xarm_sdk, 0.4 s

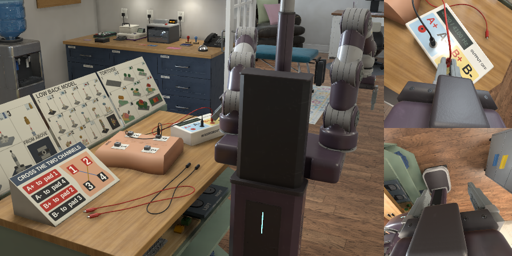R 345 -229 1054, 0 0 -100, 0 -100 0, 94. L 387 400 903, -24 63 -74, 93 36 1, 12. Base. Camera -1510 -311 1600, 86 37 -35, 40 -92 0
right.set_servo_cartesian([344.7, -228.5, 1053.6, -180.0, 0.1, 0.0])
right.set_gripper_position(850)
left.set_servo_cartesian([386.8, 400.4, 903.4, 179.5, -42.0, 111.6])
left.set_gripper_position(110)
base.move(0.0, 0.0, 0.0)

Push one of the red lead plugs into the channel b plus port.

right.set_servo_cartesian([345.0, -228.5, 1053.4, -180.0, 0.1, 0.0])
left.set_servo_cartesian([386.9, 400.7, 896.9, 179.6, -41.6, 111.4])
left.set_gripper_position(0)
base.move(0.1, 0.1, 0.0)
